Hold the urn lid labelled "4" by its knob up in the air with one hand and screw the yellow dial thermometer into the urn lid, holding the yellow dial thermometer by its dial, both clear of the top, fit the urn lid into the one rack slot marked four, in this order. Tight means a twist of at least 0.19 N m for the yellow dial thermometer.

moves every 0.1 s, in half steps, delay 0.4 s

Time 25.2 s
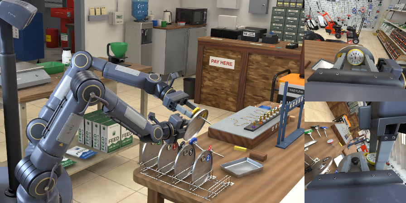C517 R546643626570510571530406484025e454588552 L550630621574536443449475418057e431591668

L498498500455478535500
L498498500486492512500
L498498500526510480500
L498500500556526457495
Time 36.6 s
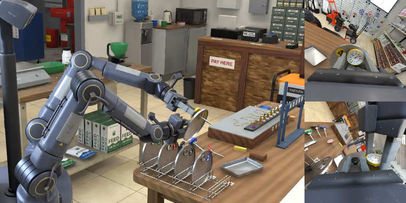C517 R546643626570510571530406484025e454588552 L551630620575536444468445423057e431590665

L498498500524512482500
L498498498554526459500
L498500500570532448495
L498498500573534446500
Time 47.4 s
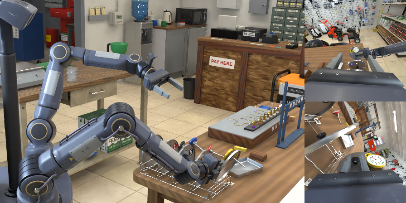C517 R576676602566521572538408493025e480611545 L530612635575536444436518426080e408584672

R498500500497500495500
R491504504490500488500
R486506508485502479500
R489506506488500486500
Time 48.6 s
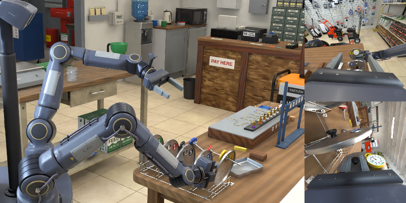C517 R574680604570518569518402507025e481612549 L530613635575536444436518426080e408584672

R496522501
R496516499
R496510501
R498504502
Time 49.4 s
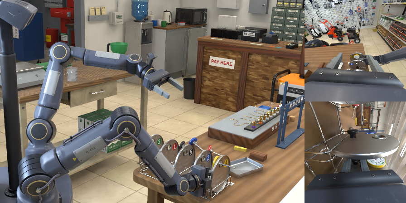C517 R572689605572516567508401515025e484617553 L530613635575536444436518426080e408584672

R496498501502500502515
hold
hold
hold
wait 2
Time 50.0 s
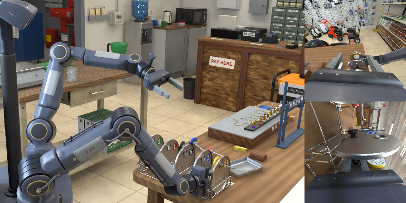C517 R572689605572516567508401515025e484617553 L530613635575536444436518426080e408584672

L498498500
R492498490
R479494480
R460488464500498502500
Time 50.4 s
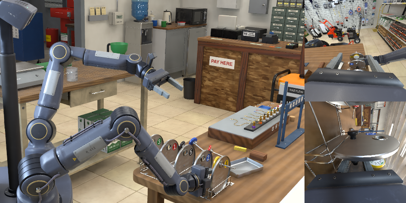C517 R572689606572516567508401515040e483617553 L530612635575536444436518426080e408584672

R446480452499498506500
R440468447494498511500
R440458449485498514500
R440450449478500518500
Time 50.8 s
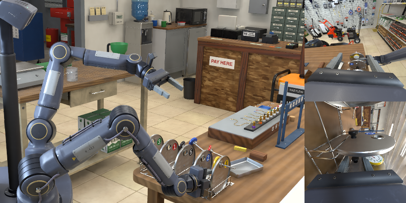C517 R567688601572517568509402515040e482614550 L530612635575536444436518426080e408584672

R440446451476500520500
R452454459479500517500
R467468470483500513500
R483482483491500506500
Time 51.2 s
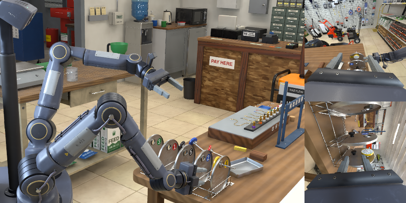C517 R555680590569530566519405524040e469598542 L530612635575536444436518426080e408584672

hold
hold
R498498500
hold
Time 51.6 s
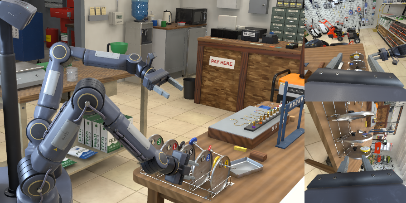C517 R547673584566544561527410535040e456589536 L530612635575536444436518426080e408584672

hold
hold
hold
hold
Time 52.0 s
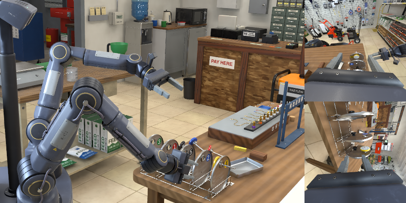C517 R547673583565544561527411535040e456589536 L530612635575536444436518426080e408584672

hold
hold
hold
hold
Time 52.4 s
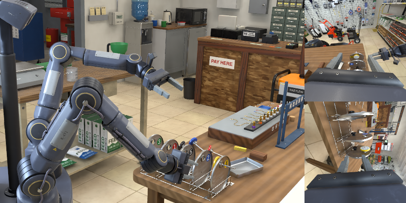C517 R547673583565544561527411535040e456589536 L530612635575536444436518426080e408584672

done
